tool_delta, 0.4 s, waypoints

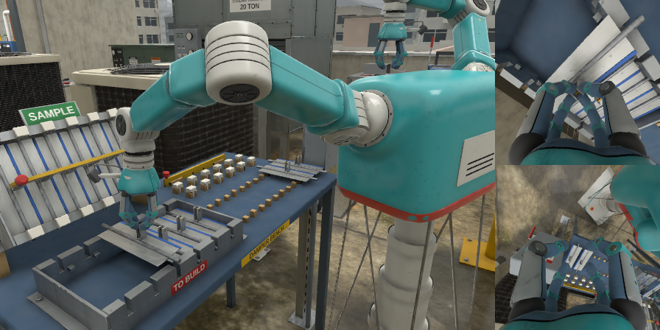R 454 92 1194, -1 100 0, -82 0 -57, 40, tips 0 -27 123, 26 0 123, 0 26 123, -26 0 123. L -235 373 678, -7 99 -9, -82 -1 57, 13, tips 0 13 122, 10 0 121, 0 -13 122, -10 0 121. Base. Camera 488, 0 34 94, 100 1 0

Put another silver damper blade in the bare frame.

R500500500500500500501t500500500i500500500m500500500r500500500 L501500503500500500487t500494497i497500499m501509496r501500499 B500500500
